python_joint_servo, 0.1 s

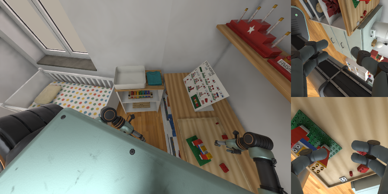R joints -8 37 100 37 -90 94, 375 -416 148, -1 0 -100, 3 -100 0, 37, tips 0 -28 129, 12 26 130, -12 26 131. L joints -38 15 139 59 -94 103, 192 93 272, -10 -72 -68, -3 -68 73, 39, tips 0 29 146, 12 -28 147, -12 -28 147. Torso joints 920. Base. Camera 115 26 868, 50 21 -84, 39 -92 0
right.servo_j([-0.147, 0.644, 1.740, 0.640, -1.570, 1.640])
right.gripper.move(0.037)
right.move_thumb(0.000, -0.028, 0.129)
right.move_index(0.012, 0.026, 0.130)
right.move_middle(-0.012, 0.026, 0.131)
left.servo_j([-0.662, 0.255, 2.426, 1.024, -1.643, 1.798])
left.gripper.move(0.039)
left.move_thumb(0.000, 0.029, 0.146)
left.move_index(0.012, -0.028, 0.147)
left.move_middle(-0.012, -0.028, 0.147)
torso.move(0.920)
base.move(0.000, 0.000, 0.000)

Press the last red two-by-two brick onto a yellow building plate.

right.servo_j([-0.018, 0.641, 1.608, 0.638, -1.592, 1.878])
right.move_thumb(0.000, -0.029, 0.129)
right.move_index(0.012, 0.026, 0.131)
right.move_middle(-0.012, 0.026, 0.130)
left.servo_j([-0.662, 0.254, 2.426, 1.023, -1.644, 1.797])
left.move_index(0.012, -0.028, 0.146)
left.move_middle(-0.012, -0.028, 0.146)
